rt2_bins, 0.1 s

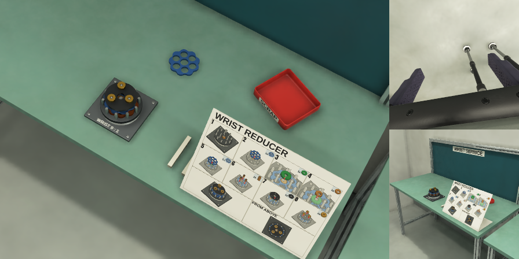R 531 190 187, 1 0 -100, -14 -99 0, 110. Base. Camera 285 -511 1791, 46 14 -88, 41 -91 7

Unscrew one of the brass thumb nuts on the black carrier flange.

0 128 128 128 128 128 128 0 139 125 128
